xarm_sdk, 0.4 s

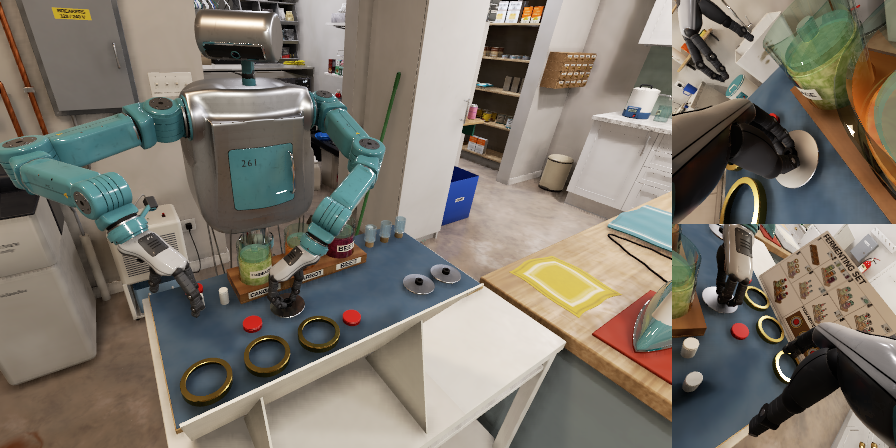R 502 -319 1025, 0 0 -100, 83 56 0, 96, tips 15 -12 123, 21 101 126, 4 106 125. L 512 -95 936, 0 0 -100, -4 100 0, 11, tips 15 -35 124, 21 -61 125, 4 -62 125. Base. Camera 1086 -331 1480, -74 46 -49, 51 86 4
right.set_servo_cartesian([502.5, -319.1, 1024.9, 179.7, 0.1, 124.1])
right.set_gripper_position(850)
right.move_thumb(15.5, -12.3, 123.0)
right.move_index(21.2, 101.1, 125.7)
right.move_middle(3.7, 106.3, 125.4)
left.set_servo_cartesian([512.2, -95.1, 936.3, 179.9, 0.1, -177.7])
left.set_gripper_position(100)
left.move_thumb(15.3, -34.8, 124.3)
left.move_index(21.0, -60.5, 124.9)
left.move_middle(4.0, -61.6, 125.3)
base.move(0.0, 0.0, 0.0)

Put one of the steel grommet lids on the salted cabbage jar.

right.set_servo_cartesian([502.5, -319.2, 1024.7, 179.7, 0.1, 124.1])
right.move_thumb(15.4, -13.0, 122.8)
right.move_index(21.4, 104.8, 124.2)
right.move_middle(3.7, 106.5, 125.4)
left.set_servo_cartesian([510.9, -95.5, 977.8, 179.9, 0.1, -177.7])
left.set_gripper_position(0)
left.move_thumb(16.2, -44.5, 121.3)
left.move_index(20.4, -53.4, 122.6)
left.move_middle(4.3, -56.9, 123.6)
